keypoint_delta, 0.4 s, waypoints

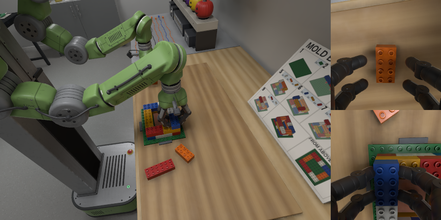R -10 481 413, 1 100 0, -98 1 -18, 24, tips 18 -19 145, 18 21 145, -18 21 145, -18 -20 145. L -122 496 734, 0 100 0, 1 0 100, 50, tips 18 33 146, 18 -33 147, -18 -33 146, -18 32 147. Base. Camera 1356, -7 72 69, 100 9 0

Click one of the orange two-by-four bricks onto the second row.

R499513499482500498512499503t500527486i500459477m500460478r500539478 L500507500500499496501499505t500499500i500501500m500501500r500499500 B500500500
